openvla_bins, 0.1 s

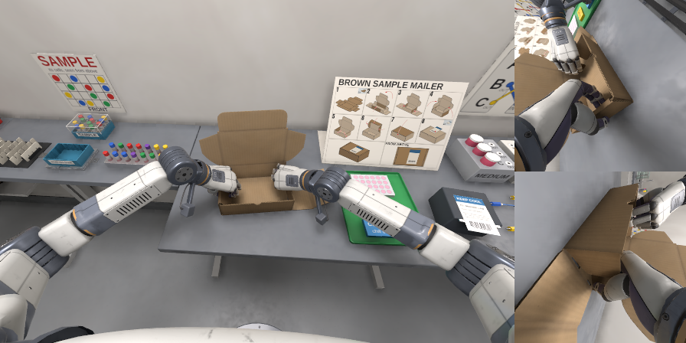R 92 26 754, 3 -12 99, -100 2 3, 0, tips 16 41 123, 20 54 125, 4 53 124, -12 51 121, -27 51 109. L -107 69 697, -14 38 91, -98 5 -17, 24, tips 15 -29 124, 23 -69 125, 7 -67 125, -10 -40 63, -21 -39 57. Base. Head 3 50. Camera 619, 0 -64 -77

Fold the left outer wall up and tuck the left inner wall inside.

128 128 128 128 128 128 0 128 128 128 128 128 128 128 128 128 128 128 128 128 128 128 128 128 128 128 126 130 14 129 124 127 127 130 127 128 130 128 128 127 127 128 128 127 128 128 128 128 128
